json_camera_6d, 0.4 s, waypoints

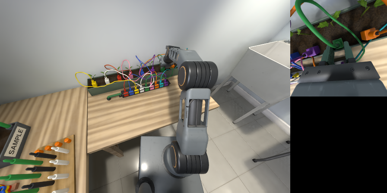R 153 -247 782, -9 13 99, 98 -15 11, 30. Base. Head 1 53. Camera 603, 0 -60 -80
{"arm": {"position": [0.153, -0.247, 0.782], "rotation": [-0.167, -0.979, 0.117, 0.982, -0.154, 0.111], "gripper": 0.030}, "base": [0.000, 0.000, 0.000], "head": [0.017, 0.924]}

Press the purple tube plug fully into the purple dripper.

{"arm": {"position": [0.153, -0.252, 0.775], "rotation": [-0.167, -0.979, 0.118, 0.982, -0.154, 0.111], "gripper": 0.032}, "base": [0.000, 0.000, 0.001], "head": [0.016, 0.924]}
